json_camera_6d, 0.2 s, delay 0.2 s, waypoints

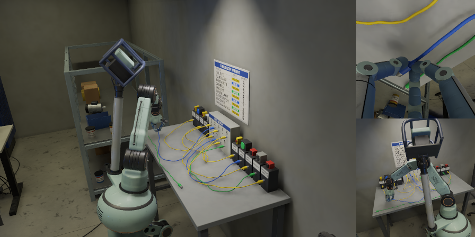R -158 86 2194, 0 81 59, -90 26 -35, 5, tips 0 -22 145, 3 0 145, -6 2 147. Base. Camera 937, -7 -93 -37
{"arm": {"position": [-0.158, 0.086, 2.194], "rotation": [0.436, 0.531, -0.727, -0.900, 0.260, -0.350], "gripper": 0.005, "thumb": [0.000, -0.022, 0.145], "index": [0.003, 0.000, 0.145], "middle": [-0.006, 0.002, 0.147]}, "base": [0.000, 0.000, 0.000]}

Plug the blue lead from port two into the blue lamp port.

{"arm": {"position": [-0.121, 0.063, 2.201], "rotation": [0.161, 0.612, -0.774, -0.986, 0.128, -0.104], "gripper": 0.023, "thumb": [0.000, -0.002, 0.136], "index": [-0.024, -0.014, 0.123], "middle": [0.024, -0.014, 0.122]}, "base": [0.000, -0.001, 0.000]}
